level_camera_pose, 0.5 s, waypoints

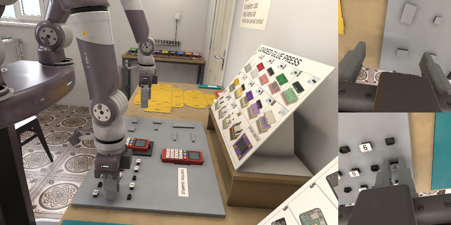R -113 402 438, 0 100 0, -3 0 -100, 15. L -75 331 899, 1 100 0, -3 0 -100, 94. Base. Camera 1274, 3 39 92, 100 -7 0
R472601359500600500497500400015 L481583475501600500497500400094 B500500500

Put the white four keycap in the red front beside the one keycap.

R471592370500600500497500400012
